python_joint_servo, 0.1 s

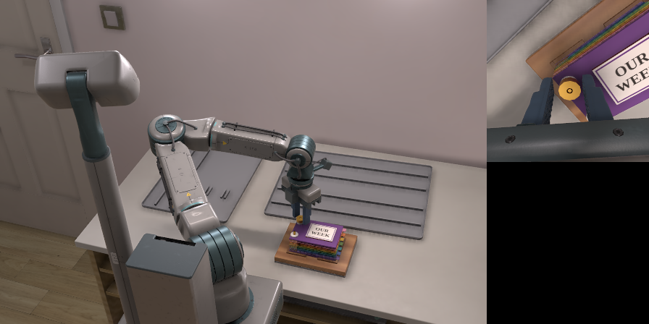R joints -44 75 -94 131 76 83 128, 410 -117 92, 0 1 -100, -56 -83 -1, 31. Torso joints 498. Base. Camera -898 -452 1285, 75 28 -59, 31 -95 -6
arm.servo_j([-0.768, 1.308, -1.635, 2.281, 1.333, 1.453, 2.227])
arm.gripper.move(0.031)
torso.move(0.498)
base.move(0.000, 0.000, 0.000)

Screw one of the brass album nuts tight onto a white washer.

arm.servo_j([-0.767, 1.296, -1.647, 2.279, 1.319, 1.460, 2.225])
